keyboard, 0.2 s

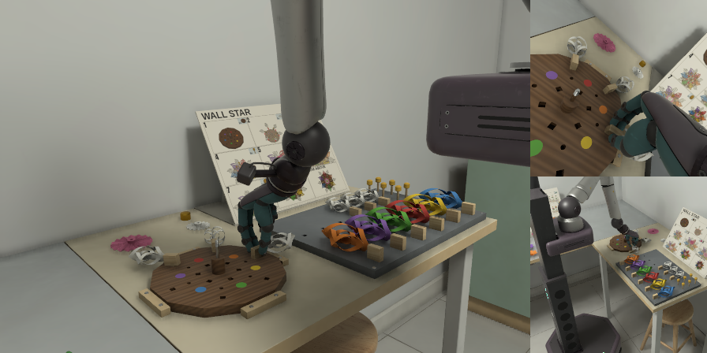R -23 317 746, 0 100 0, -65 0 76, 10, tips 14 33 125, 24 58 126, 6 58 126, -10 42 56, -22 42 51. Base. Camera 339, -1 24 97, 100 3 0

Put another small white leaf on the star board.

> r5 z12 thumb 0 -7 0 index 0 8 0 middle 0 8 0 ring 0 -1 1
